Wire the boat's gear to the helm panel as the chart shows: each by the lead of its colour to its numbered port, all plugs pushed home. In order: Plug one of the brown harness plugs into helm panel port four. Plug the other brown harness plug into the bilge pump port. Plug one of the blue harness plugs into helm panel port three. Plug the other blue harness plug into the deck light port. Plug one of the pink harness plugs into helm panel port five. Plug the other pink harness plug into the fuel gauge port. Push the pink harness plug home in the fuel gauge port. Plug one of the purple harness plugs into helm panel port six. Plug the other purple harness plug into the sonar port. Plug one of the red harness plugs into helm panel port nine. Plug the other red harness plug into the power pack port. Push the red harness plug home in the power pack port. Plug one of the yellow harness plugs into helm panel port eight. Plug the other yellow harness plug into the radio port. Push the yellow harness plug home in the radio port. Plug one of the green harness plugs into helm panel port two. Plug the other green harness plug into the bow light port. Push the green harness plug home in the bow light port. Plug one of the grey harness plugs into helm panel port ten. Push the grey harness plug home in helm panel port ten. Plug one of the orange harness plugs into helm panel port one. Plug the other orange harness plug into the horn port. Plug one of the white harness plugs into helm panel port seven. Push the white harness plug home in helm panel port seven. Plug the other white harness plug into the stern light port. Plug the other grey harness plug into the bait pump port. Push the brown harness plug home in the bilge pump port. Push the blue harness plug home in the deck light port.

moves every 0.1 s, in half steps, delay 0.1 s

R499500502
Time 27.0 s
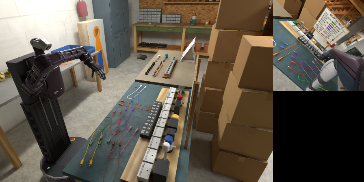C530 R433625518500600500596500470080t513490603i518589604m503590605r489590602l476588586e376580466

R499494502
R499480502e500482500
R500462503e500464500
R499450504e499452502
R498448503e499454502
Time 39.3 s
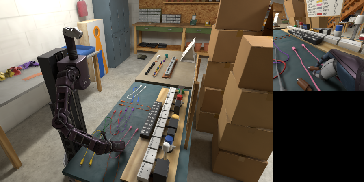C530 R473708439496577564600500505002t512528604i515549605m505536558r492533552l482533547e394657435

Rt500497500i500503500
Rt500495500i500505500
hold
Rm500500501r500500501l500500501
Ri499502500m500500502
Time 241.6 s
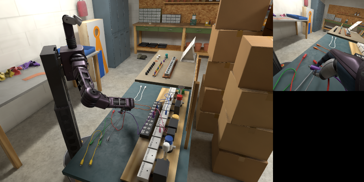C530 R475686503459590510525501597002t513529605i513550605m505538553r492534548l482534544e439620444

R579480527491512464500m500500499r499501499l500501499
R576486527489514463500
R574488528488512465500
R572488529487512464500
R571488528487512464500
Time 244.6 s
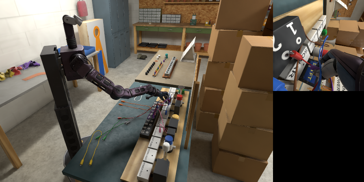C530 R563689530561561449564500577002t513529605i513550605m505538552r491535547l482535543e466647500

hold
hold
hold
R496506502499500502500
R496514502497500505500
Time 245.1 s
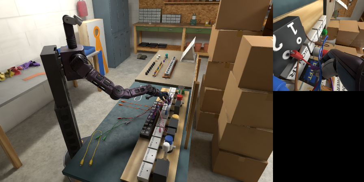C530 R563689529561561449564500577002t513529605i513550605m505538552r491535547l482535543e466647500

R498516503
R499512502
R497510500499500502500
R497510500
R497508500
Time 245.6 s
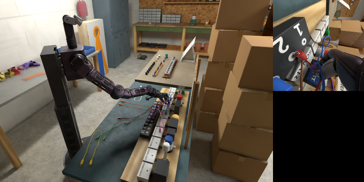C530 R563693529559562448564503577002t513529605i513550605m505538552r491535547l482535543e466647503

R499508502
hold
hold
hold
R497502500
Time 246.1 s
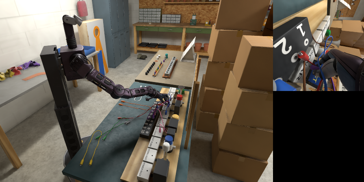C530 R563694530559562448564503577002t513529605i513550605m505538552r491535547l482535543e466647503

hold
R496504499t503525489i505476489r500501500
R494510498t503528487i505473486
R493514495
R493518493
R491518491i506472486
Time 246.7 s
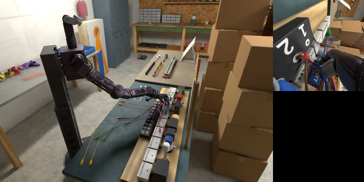C530 R562695529560562449564503577001t512530604i513551605m505538552r491536547l482535543e466647503

R491520489
R492522487
R492522487
R494522488
R493518490
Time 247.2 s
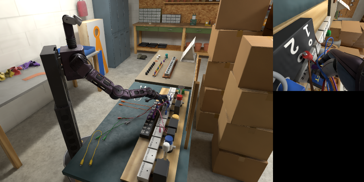C530 R562696529560562449563502577000t512533604i513553606m505538552r491536547l482535543e465648503

hold
hold
hold
R498506499t504521490i506471487m500500501
R504498505t502508496i503484494m500500503r500499503l500500502
R504498505t501492500i501500498m500499508r500497505l501498504
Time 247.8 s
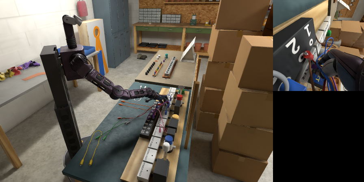C530 R562696529560562449564502577000t513533604i513553606m505538553r491536547l482535543e465648503

Rt500488500i500506499m500499505r500499504l500499504
Rt499488501i499508500
Ri499507501m500500502r500500502l500500501
Rm500501503l500500501
Rt500498500i500501500m500500502r500500502l500500501
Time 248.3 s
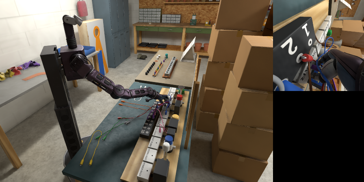C530 R562696529559562448564503577016t512519605i512560605m505536559r491534553l482534547e466647504

R498498503m500500502r500500502l500500501
Ri500499500
R499496502l501500501
Rt500501500m500500501r500500501
hold
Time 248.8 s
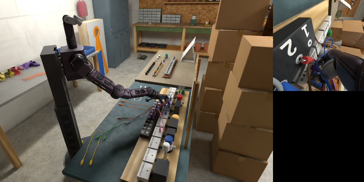C530 R563696530559562448564503577017t512518605i513560605m505536562r491534555l482534549e466647504

Rl500499501
Rt500501500
hold
hold
hold
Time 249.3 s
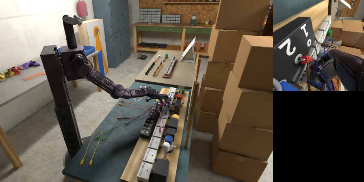C530 R563696529559562448564503577015t513519605i513559606m505536562r491534556l482533550e466647504

hold
hold
R495498504
R487486515
R476474527
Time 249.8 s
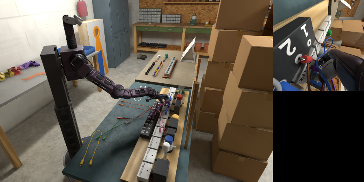C530 R562695530559562448564503577015t513520605i513560606m505536562r491534556l482533550e466648504

R465460539
R458454546
R450446546
R444442541
R442442533
